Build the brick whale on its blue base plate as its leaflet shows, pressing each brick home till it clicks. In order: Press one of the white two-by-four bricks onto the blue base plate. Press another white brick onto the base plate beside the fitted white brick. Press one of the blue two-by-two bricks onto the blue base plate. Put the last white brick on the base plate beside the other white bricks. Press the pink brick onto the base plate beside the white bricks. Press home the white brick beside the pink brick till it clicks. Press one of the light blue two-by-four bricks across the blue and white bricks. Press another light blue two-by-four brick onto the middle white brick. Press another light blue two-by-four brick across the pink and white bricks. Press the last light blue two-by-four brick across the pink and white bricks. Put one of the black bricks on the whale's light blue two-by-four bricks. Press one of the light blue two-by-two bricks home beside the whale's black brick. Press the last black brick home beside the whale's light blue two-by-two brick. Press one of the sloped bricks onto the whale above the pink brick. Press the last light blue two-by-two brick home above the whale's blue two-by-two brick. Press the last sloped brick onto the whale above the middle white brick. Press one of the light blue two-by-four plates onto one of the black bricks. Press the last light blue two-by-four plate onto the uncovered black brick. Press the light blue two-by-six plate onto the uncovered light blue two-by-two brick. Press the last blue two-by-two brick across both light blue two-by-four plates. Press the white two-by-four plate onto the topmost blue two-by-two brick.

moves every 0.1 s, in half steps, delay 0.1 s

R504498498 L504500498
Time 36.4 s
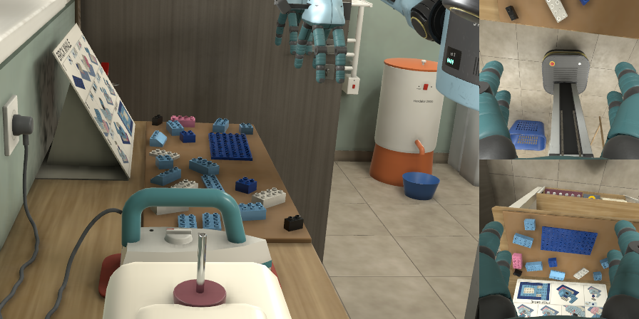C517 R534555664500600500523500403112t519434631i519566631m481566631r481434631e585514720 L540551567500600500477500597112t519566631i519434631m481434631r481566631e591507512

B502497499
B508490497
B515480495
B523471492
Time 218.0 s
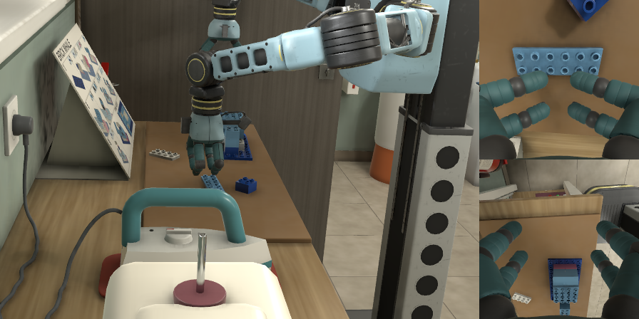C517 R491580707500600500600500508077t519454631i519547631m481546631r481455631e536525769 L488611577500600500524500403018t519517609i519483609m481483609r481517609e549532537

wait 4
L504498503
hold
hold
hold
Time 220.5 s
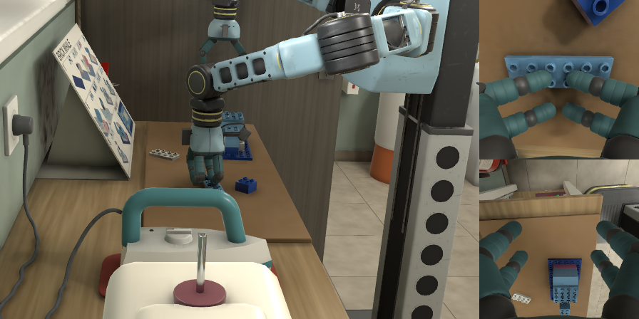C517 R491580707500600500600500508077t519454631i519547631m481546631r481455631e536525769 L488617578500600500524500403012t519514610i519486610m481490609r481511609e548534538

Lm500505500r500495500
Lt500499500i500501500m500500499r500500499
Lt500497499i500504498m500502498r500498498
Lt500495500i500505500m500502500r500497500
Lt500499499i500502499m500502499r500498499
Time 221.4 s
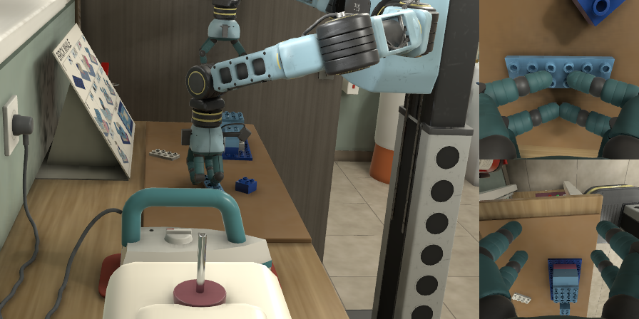C517 R491580707500600500600500508077t519454631i519547631m481546631r481455631e536525769 L488617578500600500524500403012t519514609i519486609m481495608r481506608e548534538

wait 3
L503496501500502500500
L504478509500508500500
L506458522500522500500
L512438554500548500500
L520430585500574500500
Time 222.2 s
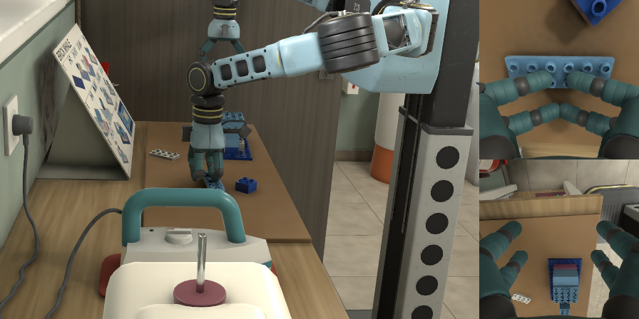C517 R491580707500600500600500508077t519454631i519547631m481546631r481455631e536525769 L489614579500600500520500402012t519514609i519486609m481495608r481506608e548534537

L526428612500594500500
L528430624500602500500e453470540
L529436628500604500500e446466550
L528440630500604500500e441470559
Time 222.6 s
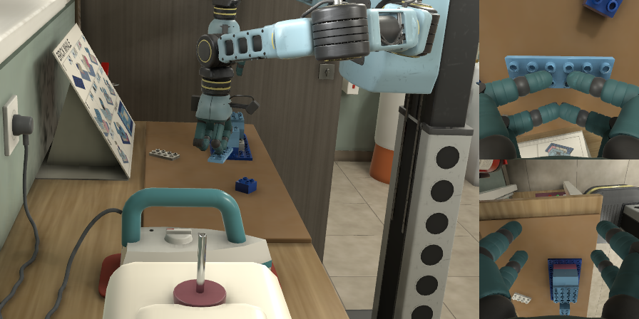C517 R491580707500600500600500508077t519454631i519547631m481546631r481455631e536525769 L492603595499600500473500404012t519514609i519486609m481495608r481506608e544529541

L531448631500604500500e440476566
L530454634499604498500e437484576
L531470636500604500500e438486584
L529488632502602499500
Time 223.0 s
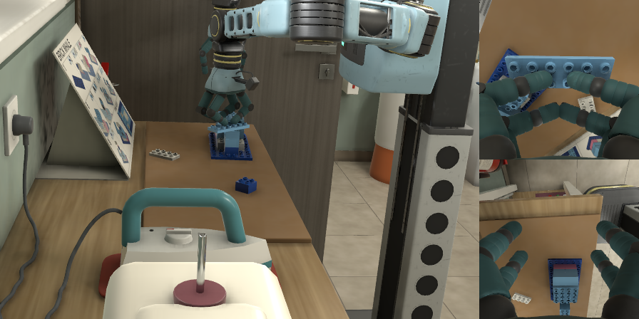C517 R491580707500600500600500508077t519454631i519547631m481546631r481455631e536525769 L497594616499600499424499436012t519514609i519486609m481495608r481506608e534525551

L525516605502588499500
L518536571502570499500
L511536537502544499500
L504524514503522501500
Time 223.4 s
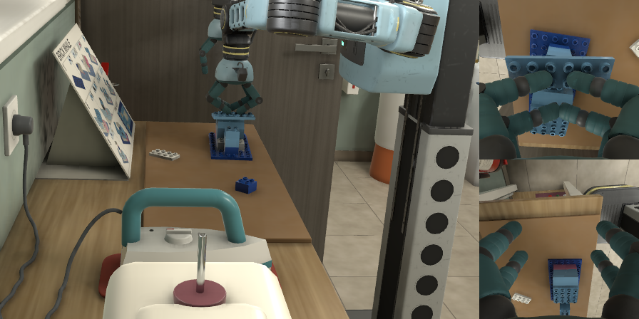C517 R491580707500600500600500508077t519454631i519547631m481546631r481455631e536526769 L501595635500600499401500483012t519514609i519486609m481495608r481506608e526525565

L504508503
hold
hold
hold
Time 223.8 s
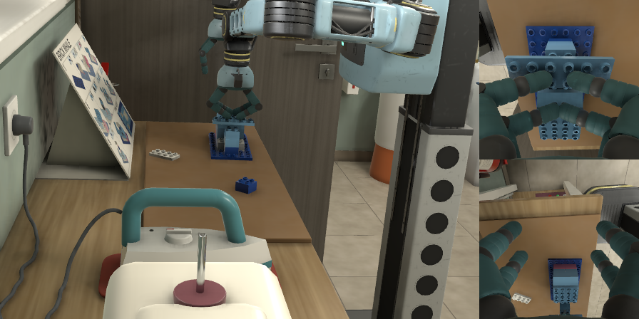C517 R491580707500600500600500508077t519454631i519547631m481546631r481455631e536526769 L501598637500600500400500493012t519514609i519486609m481495608r481506608e525527566

hold
hold
L502500495
hold
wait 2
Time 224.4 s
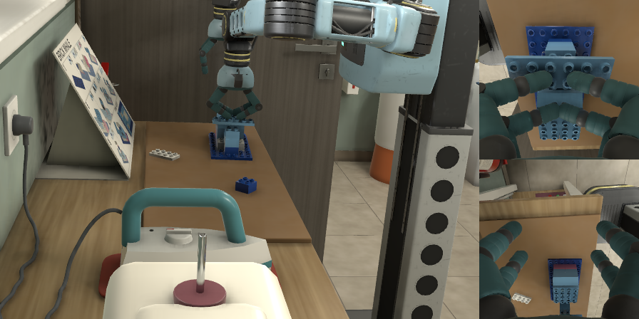C517 R491580707500600500600500508077t519454631i519547631m481546631r481455631e536526769 L501598637500600500400500492012t519514609i519486609m481495608r481506608e525527566

hold
L502504499
L501510497
L501512497
L501512497
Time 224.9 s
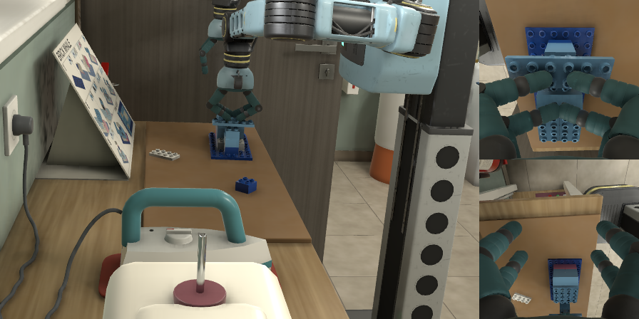C517 R491580707500600500600500508077t519454631i519547631m481546631r481455631e536526769 L501599637500600500400500492012t519514609i519486609m481495608r481506608e525527566

L502510499
L502508499
hold
hold
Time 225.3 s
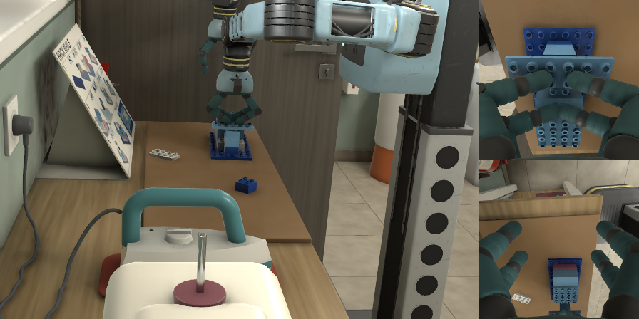C517 R491580707500600500600500508077t519454631i519547631m481546631r481455631e536526769 L501600637500600500400500492012t519514609i519486609m481495608r481506608e525528566

hold
L504510498
L504518498
L504524498
L502526499
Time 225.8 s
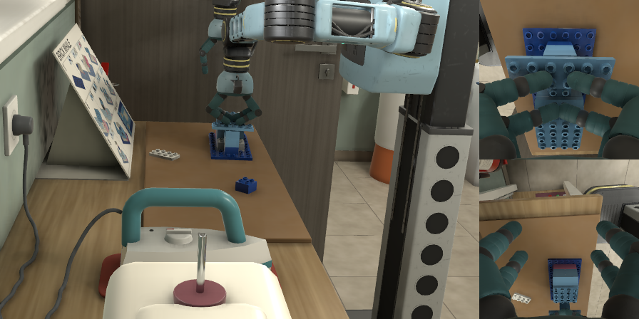C517 R491580707500600500600500508077t519454631i519547631m481546631r481455631e536525769 L501601637499600500400499492012t519514608i519486609m481495608r481506608e525528566

L502522499
L502518499
L504506498
L504496498
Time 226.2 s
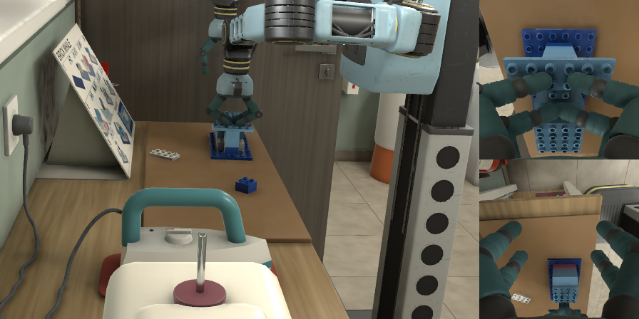C517 R492580707500600500600500508077t519454631i519547631m481546631r481455631e536525769 L501602637499600499400499492012t519514607i519486607m481495608r481506608e524529567

L504494498
L504494498
hold
hold
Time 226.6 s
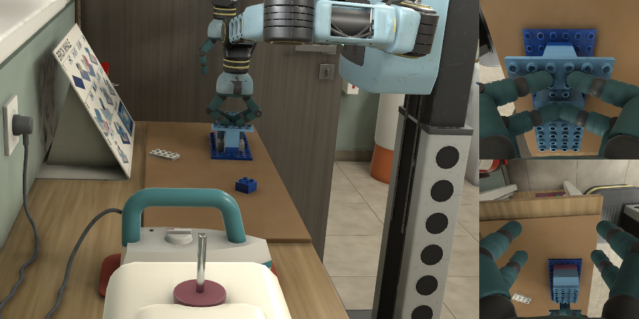C517 R491581707500600500600500508077t519454631i519547631m481546631r481455631e536526769 L501601637500600500400500492012t519514609i519486609m481495608r481506608e525529566

hold
hold
R502474504 Lt500497499i500504498m500503498r500497498
R502448508 L501494497t500500499i500500499m500499500r500499500
R499416521 L502472495500496500500t500502500i500498500m500498500r500502500
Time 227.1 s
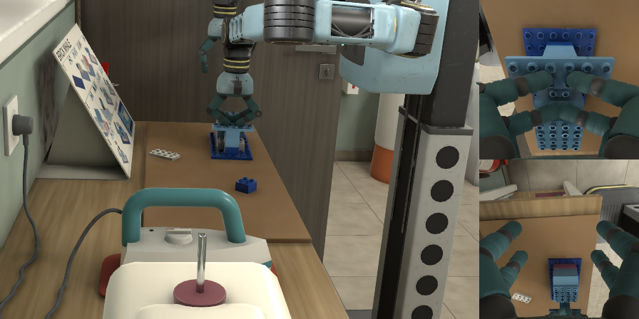C517 R491579707500600500600500508076t519454631i519547631m481546631r481455631e536525769 L501601637500600500400500492012t519514609i519486609m481494609r481506608e525529566

R498406528 L505450482500490500500t500505500i500495500m500496500r500504500
R499446525 L508454441500472500500t500504500i500496500m500493499r500508499
R501500515 L512474395500454500500t500501500i500498500m500491500r500509500
R501526506 L514502361500440500500
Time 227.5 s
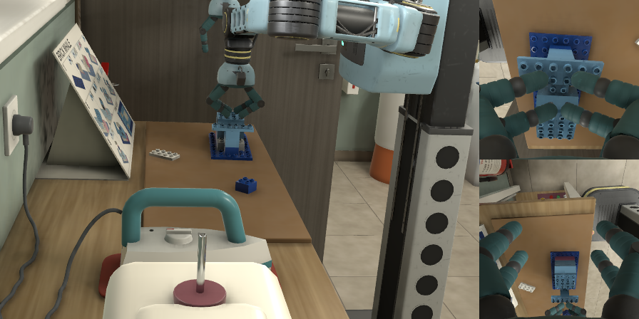C517 R491567712500600500600500508076t519454631i519546631m481546631r481455631e538523770 L501595632499600500401499483020t519518609i519483609m481489609r481511608e527526563

L515522345499434498500e587506393
L517536344499432498500
L519546347499432498500m500499500
L520552349499432498500
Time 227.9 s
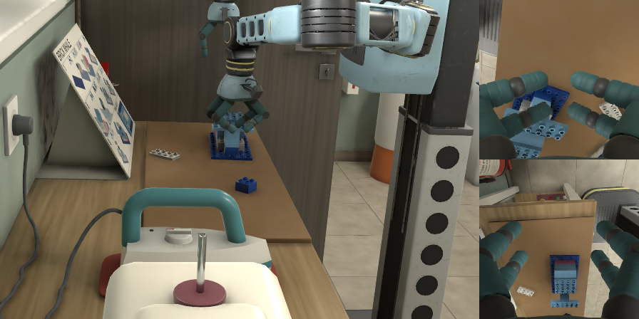C517 R491570712500600500600500508076t519454631i519546631m481546631r481455631e539524771 L503598607499600501414500449019t519517609i519483609m481484609r481517609e540527545

L518558355499434498500
L514558376497442499500
R502500499 L512554404497454499500
L508538441498470501500
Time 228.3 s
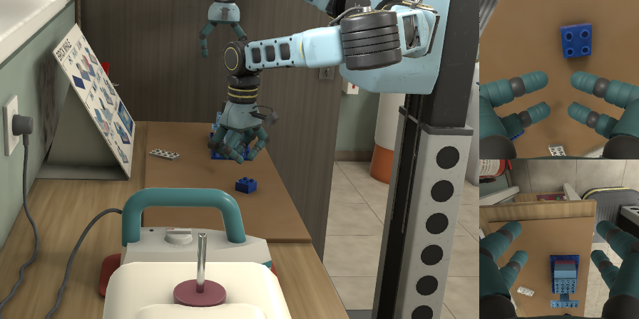C517 R491570712500600500600500508076t519454631i519546631m481546631r481455631e539524771 L505607585500600501437501422018t519517609i519483609m481483609r481517609e556531533

hold
hold
hold
hold
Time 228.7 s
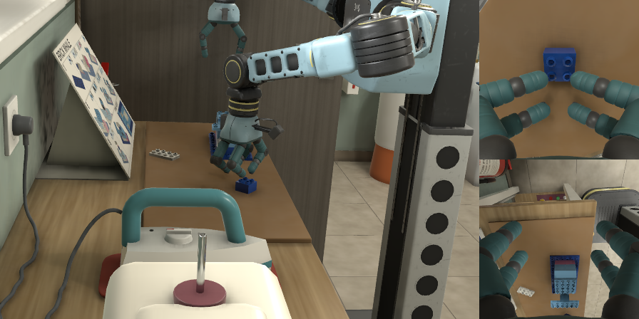C517 R491570712500600500600500508076t519454631i519546631m481546631r481455631e539524771 L506611580500600501445500416018t519517609i519483609m481483609r481517609e561533531

hold
hold
hold
L501498502
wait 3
Lt500506500i500494500m500493500r500507500
Lt500508501i500492501m500492501r500508501
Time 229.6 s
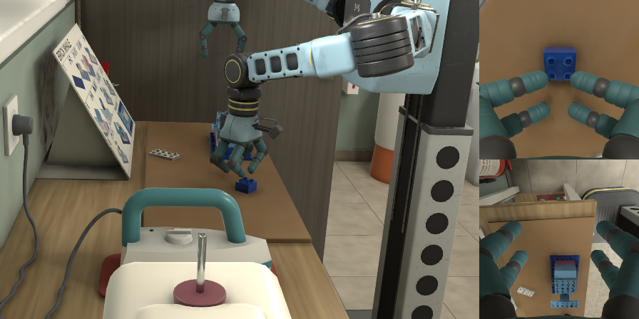C517 R491570712500600500600500508076t519454631i519546631m481546631r481455631e539524771 L506611580499600500445500416018t519517609i519483609m481483609r481517609e561533531

hold
Lm500496500
Lr500502500
hold
L502500499
L504504498
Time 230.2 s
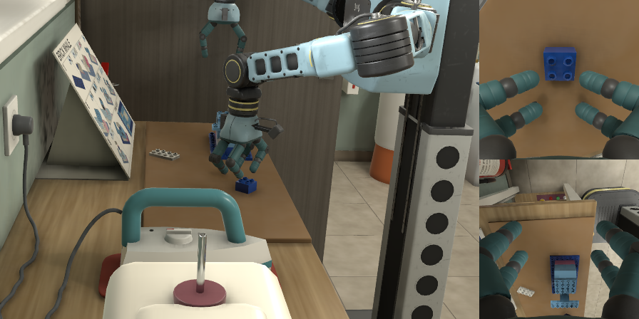C517 R491570712500600500600500508076t519454631i519546631m481546631r481455631e539524771 L506611580499600500445500416034t519525610i519475610m481475609r481525610e561533531

L504510498
L504516498
L504518498
L504516498
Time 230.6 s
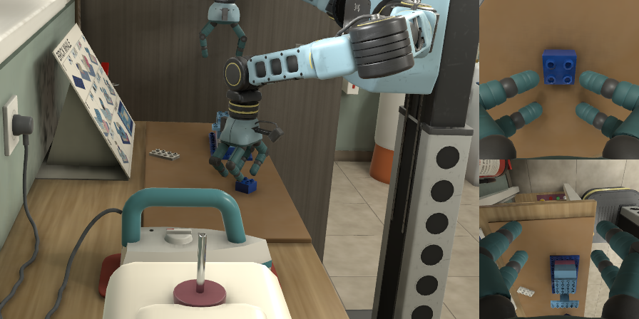C517 R491570712500600500600500508076t519454631i519546631m481546631r481455631e539524771 L506613579499600500445500416034t519525610i519475610m481475609r481525610e561534531

L502512499
L502508499
hold
hold
